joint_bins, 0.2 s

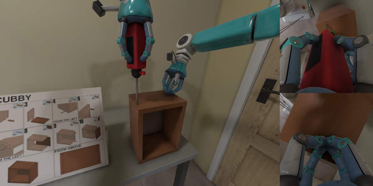R joints 81 36 -80 47 127 -88 31, 536 -163 249, -34 45 -83, 92 -3 -40, 3, tips 0 -8 118, 1 0 120, 0 8 117, -6 0 117. L joints 103 19 -71 70 100 -95 -69, 457 -31 386, 1 0 -100, 78 62 1, 35, tips 0 24 122, 24 0 123, 0 -24 122, -24 0 122. Torso joints 578. Base. Head -6 21. Camera 167 -10 391, 93 -10 -36, -11 -99 0

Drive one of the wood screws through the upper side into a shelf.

128 128 128 127 128 128 128 22 128 121 132 138 128 135 128 138 134 118 128 133 128 128 128 128 128 128 128 41 128 128 128 128 128 128 128 128 128 128 128 128 128 128 128 128 128 128
